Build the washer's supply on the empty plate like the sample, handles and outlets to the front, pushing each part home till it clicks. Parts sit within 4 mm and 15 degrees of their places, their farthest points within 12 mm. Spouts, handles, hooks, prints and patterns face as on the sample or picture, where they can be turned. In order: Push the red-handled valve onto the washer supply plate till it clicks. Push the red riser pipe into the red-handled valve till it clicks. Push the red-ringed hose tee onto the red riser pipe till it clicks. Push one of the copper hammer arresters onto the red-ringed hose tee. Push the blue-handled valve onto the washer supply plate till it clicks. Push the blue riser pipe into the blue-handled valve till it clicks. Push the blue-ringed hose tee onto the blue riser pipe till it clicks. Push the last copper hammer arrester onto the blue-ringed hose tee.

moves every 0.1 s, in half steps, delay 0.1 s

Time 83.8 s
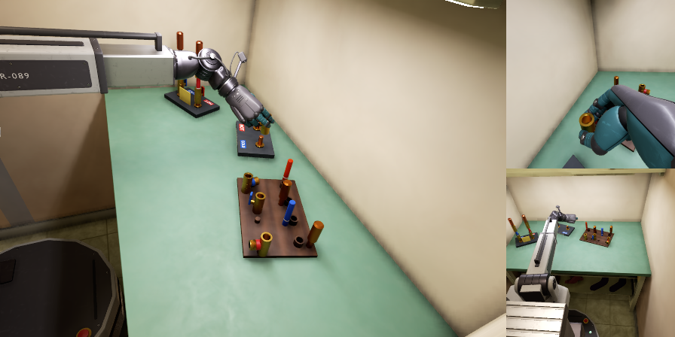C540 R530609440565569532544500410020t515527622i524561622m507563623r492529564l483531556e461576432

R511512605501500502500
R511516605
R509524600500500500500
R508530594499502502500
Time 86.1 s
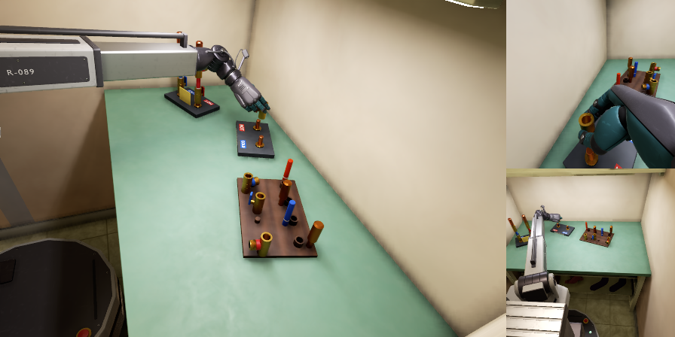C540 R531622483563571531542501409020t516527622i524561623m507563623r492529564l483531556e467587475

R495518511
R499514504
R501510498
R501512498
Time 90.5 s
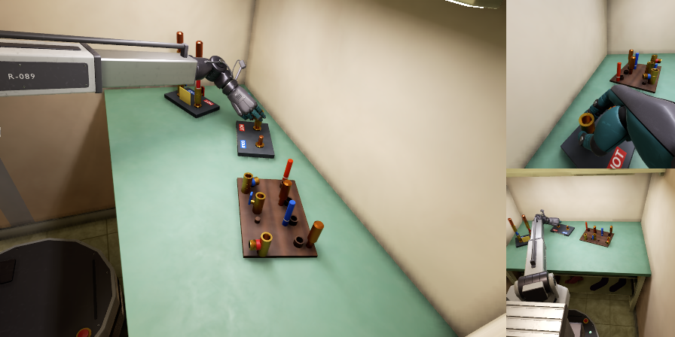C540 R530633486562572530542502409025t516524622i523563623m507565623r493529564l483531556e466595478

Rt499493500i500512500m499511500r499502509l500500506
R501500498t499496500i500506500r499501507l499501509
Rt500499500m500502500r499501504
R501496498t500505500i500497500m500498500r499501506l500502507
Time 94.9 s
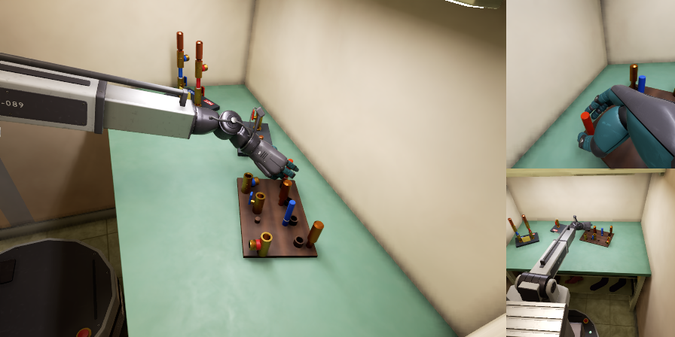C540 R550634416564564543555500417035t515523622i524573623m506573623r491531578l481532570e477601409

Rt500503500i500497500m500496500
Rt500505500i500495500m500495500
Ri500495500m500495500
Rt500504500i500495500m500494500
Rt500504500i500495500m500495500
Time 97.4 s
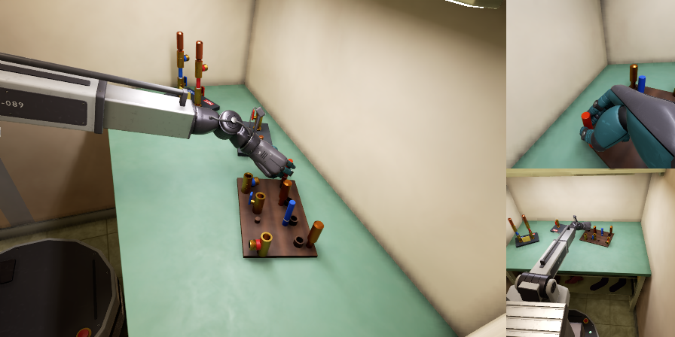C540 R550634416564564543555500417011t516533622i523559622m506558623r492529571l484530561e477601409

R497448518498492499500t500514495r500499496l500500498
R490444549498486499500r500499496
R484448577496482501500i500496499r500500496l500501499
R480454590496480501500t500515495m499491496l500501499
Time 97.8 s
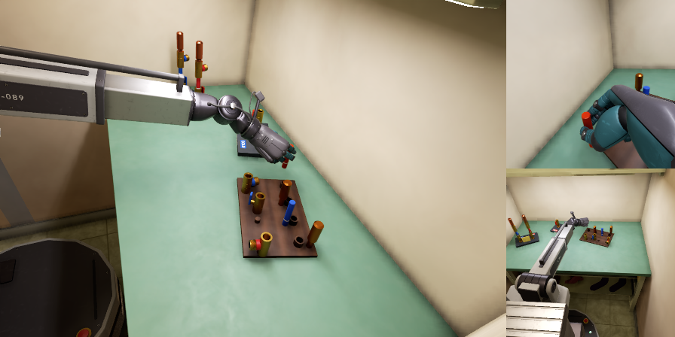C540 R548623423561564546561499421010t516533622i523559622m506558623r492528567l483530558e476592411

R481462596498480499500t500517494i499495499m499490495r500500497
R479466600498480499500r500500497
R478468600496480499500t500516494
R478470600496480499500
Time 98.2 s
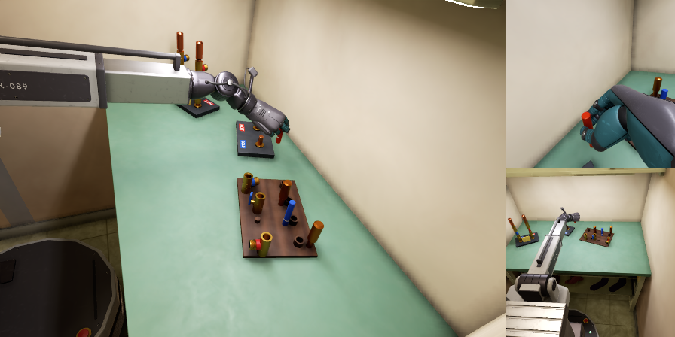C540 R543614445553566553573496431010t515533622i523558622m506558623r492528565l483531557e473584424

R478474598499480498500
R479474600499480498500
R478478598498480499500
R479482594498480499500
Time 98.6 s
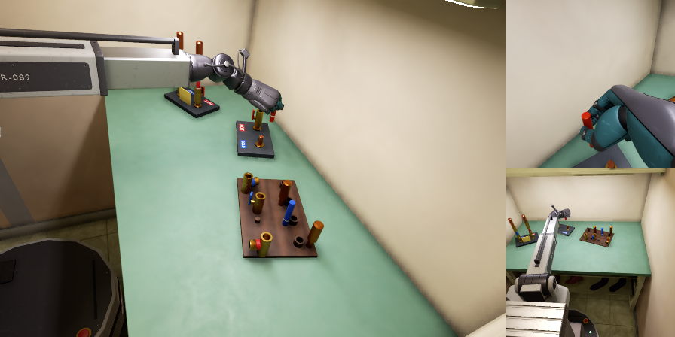C540 R538608468546567558582493443010t515533622i523558622m506558623r492528565l483531557e469579438

R484488579496480499500
R490494557496482499500
R493500531501488498500
R499500512
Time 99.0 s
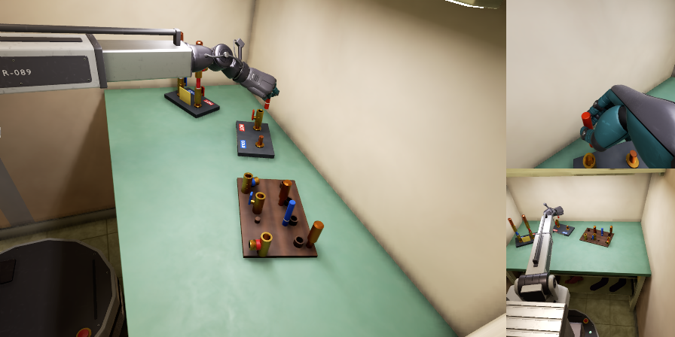C540 R534606484539568562589491454010t515533622i523558622m506558623r492528565l483531557e468577449

R500500500500498500500
hold
Rt499516494i500496499r500501498
R501502498502500501500
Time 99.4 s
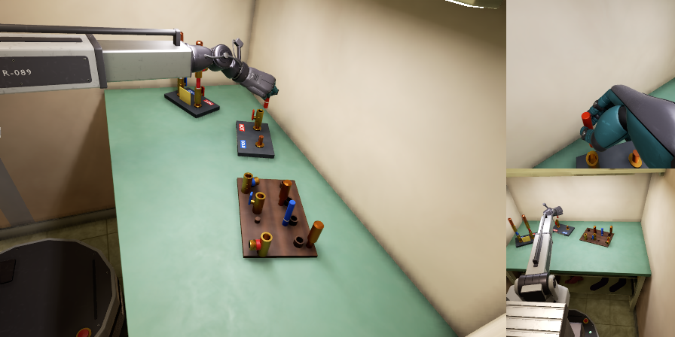C540 R533607485538568563589491456010t515533622i523558622m506558623r492528565l483531557e468577449

R494504500
R489508503501500502500
R486512504503498503500
R489514503
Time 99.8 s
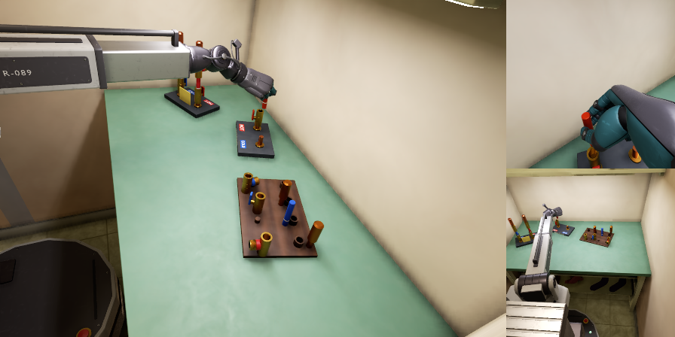C540 R532608485537567564589493456010t515533622i523558622m506558623r492529564l483531557e467578449

R494516500
R498516499
R500512500
R500512500
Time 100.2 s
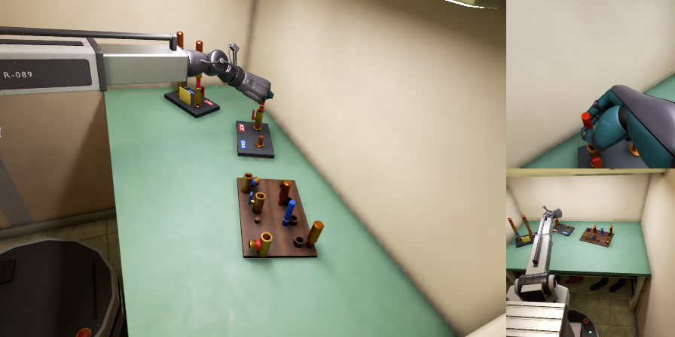C540 R530611486536567565590493457010t515533622i523558622m506558623r492529564l483531557e465581449

R501514498
R501514498
R502514499
hold
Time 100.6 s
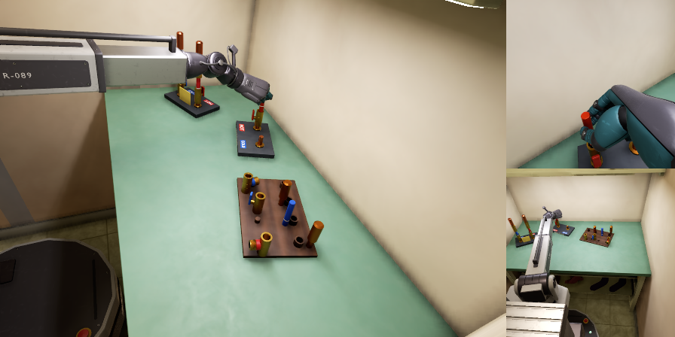C540 R529612486537566565590493457010t516533622i524558622m506558623r492529564l483531557e465582449

hold
R504502499
R504492499
R504486499
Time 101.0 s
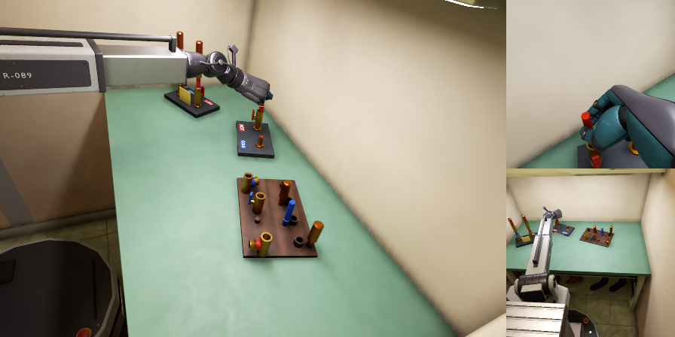C540 R530612486536567565590493457010t515533622i524558622m506558623r492529564l483531557e465582449

R504478499
R507482496
R512488493
R517490490
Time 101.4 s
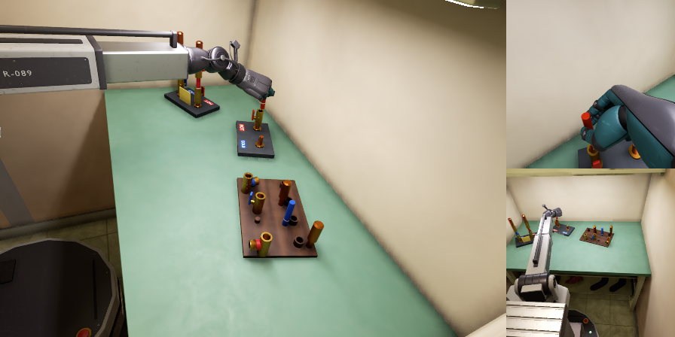C540 R531608485536567565590493457010t515533622i523558622m506558623r492529564l483531557e466579449

R517490490
hold
hold
hold
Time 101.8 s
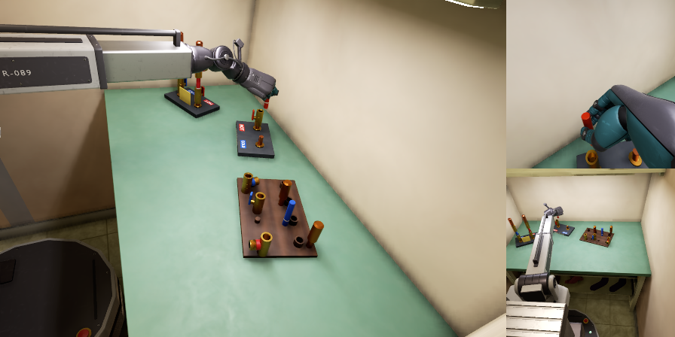C540 R533607484536567565590493457010t515533622i523558622m506558623r492529564l483531557e468577448

R496502501501500502500
R490506505503500503500
R490510507505502504500
R490512505
R493514502501500502500
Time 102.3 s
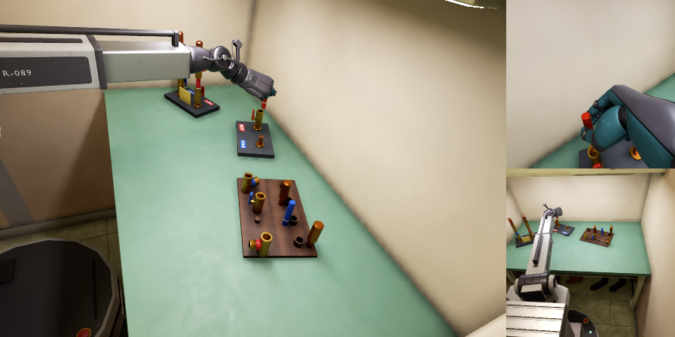C540 R531608485535566566590496456010t515533622i523558622m506558623r492529564l483531557e467578449

R496514501
R500514500
R500512500
R501514498
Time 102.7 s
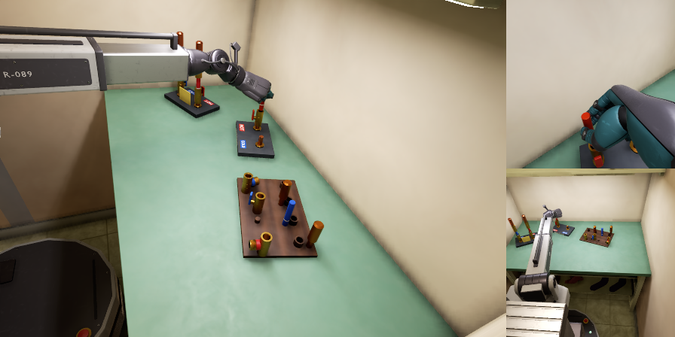C540 R530611486535566567590497456010t515533622i523558622m506558623r492529564l483531557e466580449

R501514498
R502508499
hold
hold
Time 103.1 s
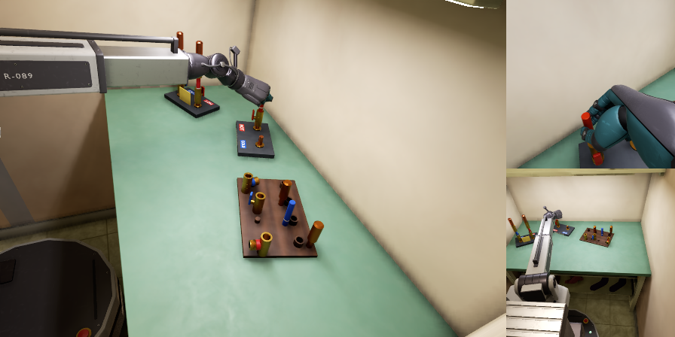C540 R530614486535566567590497456010t515533622i523558622m506558623r492529564l483531557e466583449

R501500498
hold
hold
hold
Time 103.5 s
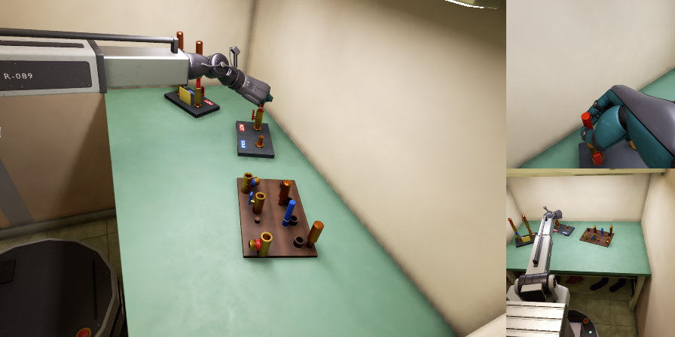C540 R530614486535566566590497456010t515533622i523558622m506558623r492529564l483531557e466583449

hold
R501506498t500524489i499493498m499485493r499500499
R501512498502500501500t502530485i498490497m499482491
R501514498t502531484i498489496m499481490
R502514499t503532484i498488496m500480489
R502512499
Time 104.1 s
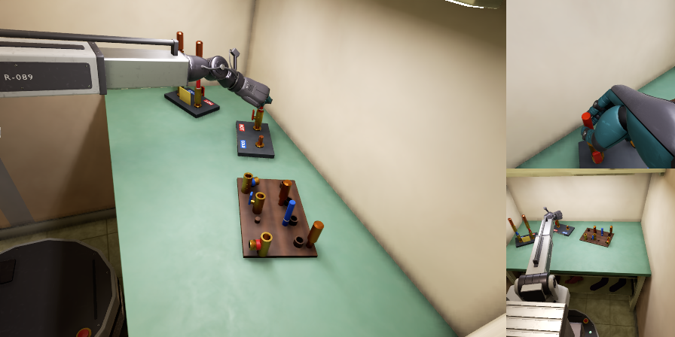C540 R530615486535566567590498456009t514534622i523557622m505558623r492529564l483531557e466584449

R501508498
R501512498
R502518499
R502524499
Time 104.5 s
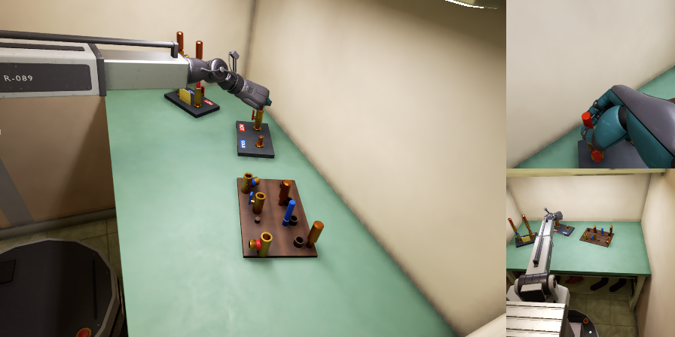C540 R530617486535565567590498456008t515534622i524557622m504558622r492529564l483531557e466586448

R502530501t504532484i497487496m500483492
R503532503
R504534501
hold
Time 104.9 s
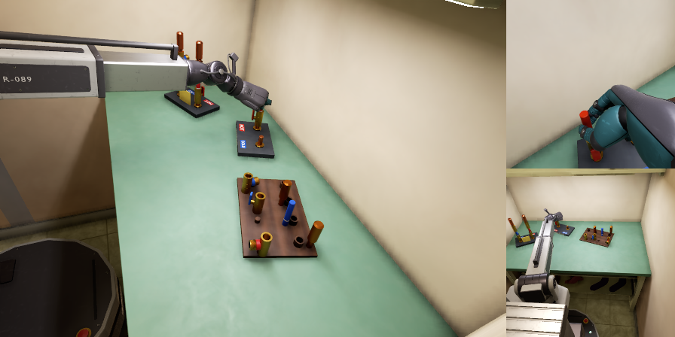C540 R530618485535565567590497456008t519534622i524557622m510557622r492529564l483531557e466588448

hold
R503522503t500530485m495484493
R503512503t499527487i498489496m495486494
R503506503t499525489i498490497m497487494
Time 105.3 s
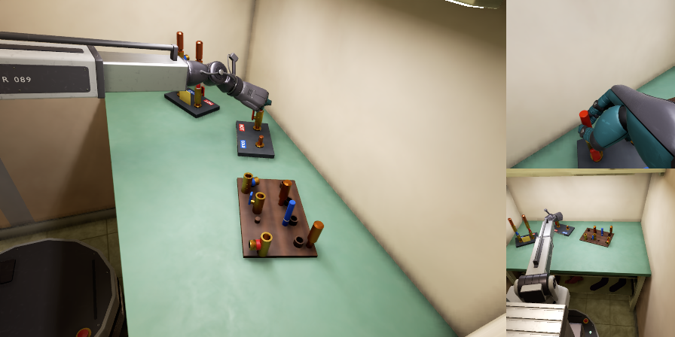C540 R530618485535565568590497456008t520534622i524557622m508558622r492529564l483531557e466588448

R504500501t500523490i498491497
R502498501t500522491i498492498m500488495
R502498501t501522491i499493498
R502498501t502521491m499489495
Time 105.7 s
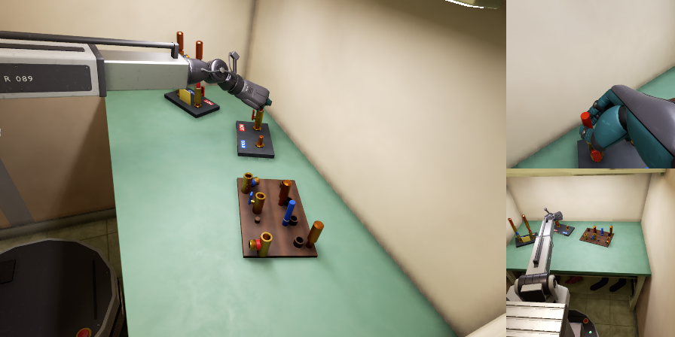C540 R530617486535566567590498456009t517534622i523557622m506558623r492529564l483531557e466586449

Ri499494498
Rt502521492m500489496
hold
R502498499
Rt503521492i499495498
R502496501m500490495
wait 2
Rt502511496i500497499m500495498
R502500501t500499500i501500500m499500500r500500499l500500499
Ri500501500r500500499l500500499
R500502500m500501500r500500501l500500501
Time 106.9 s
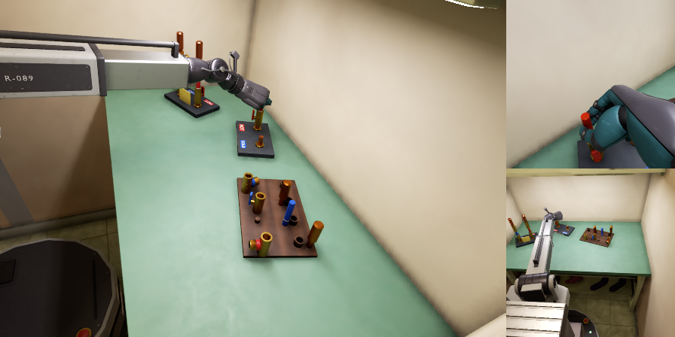C540 R530617486535566567590498456011t516532622i523558622m506558623r492529564l483531556e466586449

R500502500t500500499i499501500m500501500r500500501l500500501
R502500499t500499500i500501501m500502500
Rt500495500i500505501m500505500
Rt500492500i500508501m500511500r500500504l500500506
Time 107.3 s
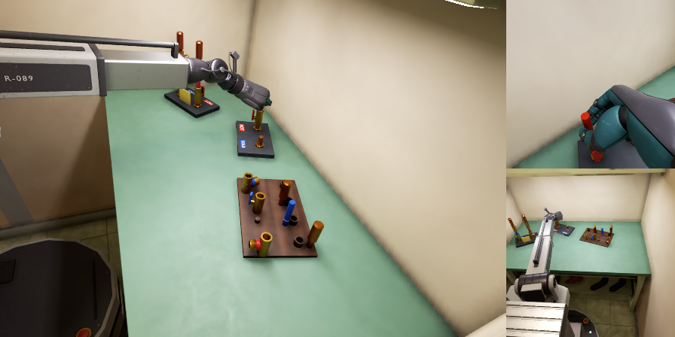C540 R530617486535566567590498456014t516531622i523559622m506559623r492529565l482531557e466586449

Rt500492500i500511501m501512500r499502509l500500505
Rt499492499i501512500m501511499l500501509
Rt499493500i501512500m500509500r500501505l500501504
Ri500507499m500506500r500501505l500502507
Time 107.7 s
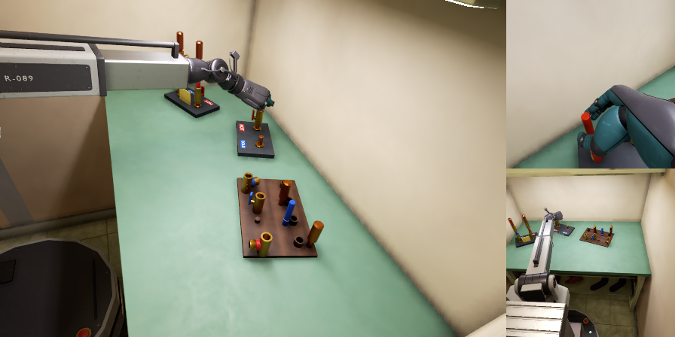C540 R530617486535566567590498456034t515522622i523571624m506572623r491530572l482531562e466586449

Rm500503500r500501503l500501502
Rr500501503l500501505
R500496500l500500502
R500476500r500500501l500500503
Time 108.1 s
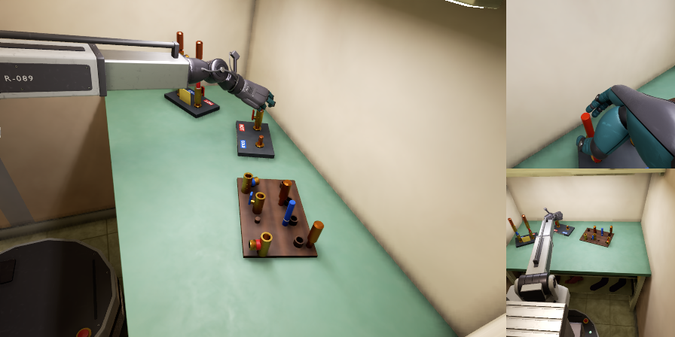C540 R530617486535566567590498456046t515517622i523577623m506578623r491531577l482532568e466586449

R502458494
R500458465499508502500
R498470435499516502500
R496486412500516500500
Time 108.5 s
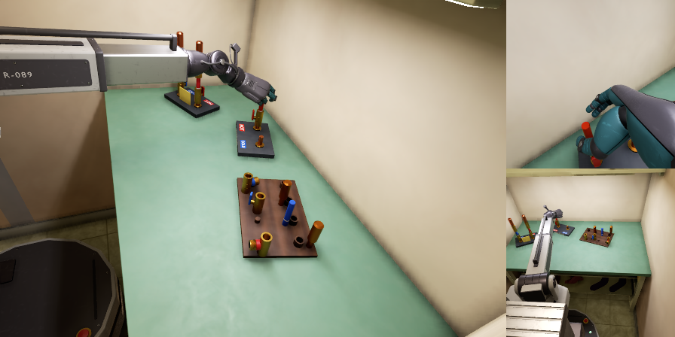C540 R530610483536566566589498454046t515517622i523577623m506578623r492531578l482532570e465579447

R497500401500514500500
R498508398500514500500
R496510397500514500500
R496512397500514500500
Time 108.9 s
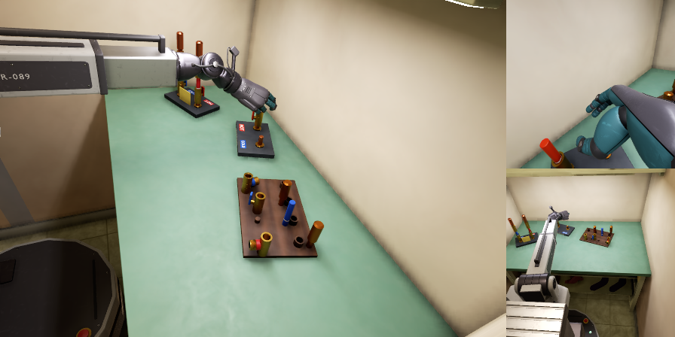C540 R529609462543566562583498444046t515517622i523577623m506578623r492531578l482532570e462578433

R496514397499514502500
R498514398499512502500
R498514398500512500500
R498516399500512500500
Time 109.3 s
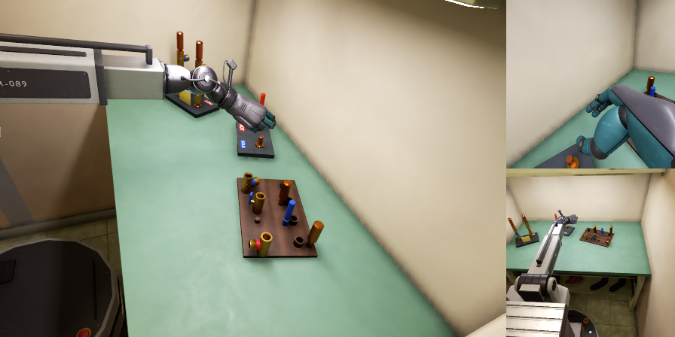C540 R528612438549566557577499436046t515517622i523577623m506578623r492531578l482532570e458581416

R498516399499512502500
R498518399499512502500
R498518399500512500500
R498518399498514499500
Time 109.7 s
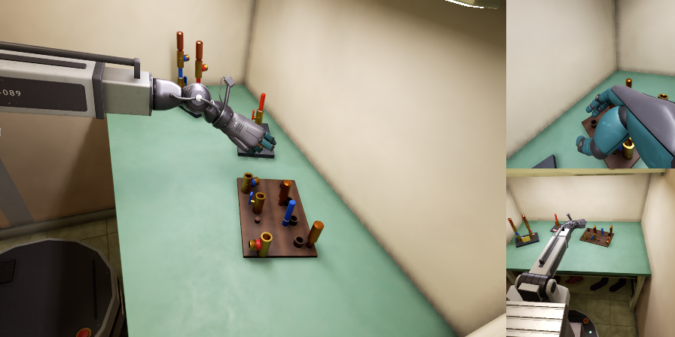C540 R527616416553566553571500429046t515517622i523577623m506578623r492531578l482532570e456583400

R496518397498514501500
R496520399499512502500
R498520399500512500500
R498520399500514500500
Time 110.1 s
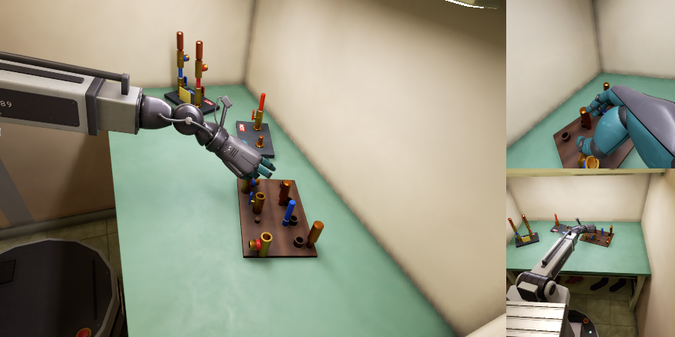C540 R526620393558566548564500423046t515517622i523577623m506578623r492531578l482532570e454586385

R497520401499514502500
R497522401499514502500
R497522401499514502500
R498522406500514500500
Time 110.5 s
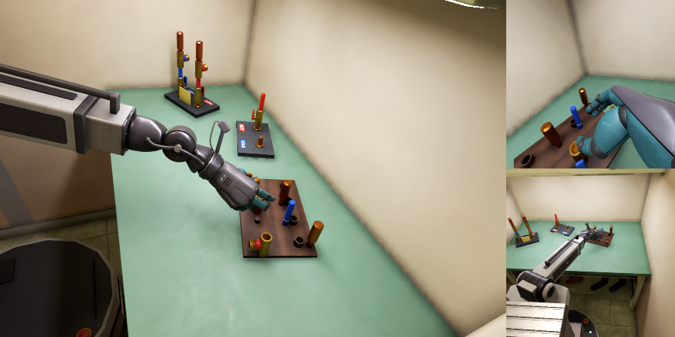C540 R526624370562566542556500417046t515517622i523577623m506578623r492531578l482532570e453590371

R499522416498514499500
R498520435498514501500
R499516454499512502500
R500510477500508500500
